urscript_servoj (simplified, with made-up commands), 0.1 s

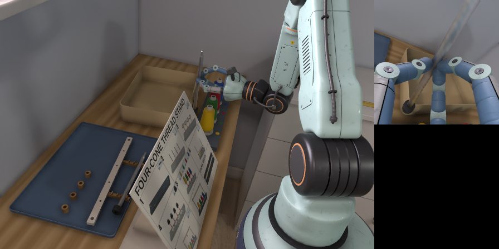R joints 76 38 134 118 86 -84, 301 -399 273, 96 -25 -10, -25 -97 4, 4, tips 0 -14 145, 8 5 143, -2 5 145. Torso joints 305. Base. Camera 185 462 751, 13 -78 -61, -96 -24 10
servoj([1.3343, 0.6676, 2.3365, 2.0541, 1.4998, -1.4671])
rq_move(249)
set_thumb([0.000, -0.014, 0.145])
set_index([0.008, 0.005, 0.143])
set_middle([-0.002, 0.005, 0.145])
set_torso([0.305])
set_base([0.000, 0.000, 0.0000])

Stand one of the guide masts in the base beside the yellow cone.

servoj([1.3806, 0.7751, 2.3546, 1.9986, 1.6138, -1.5056])
rq_move(238)
set_thumb([0.000, 0.004, 0.135])
set_index([-0.011, -0.007, 0.129])
set_middle([0.018, -0.011, 0.126])
set_base([0.000, 0.000, 0.0001])
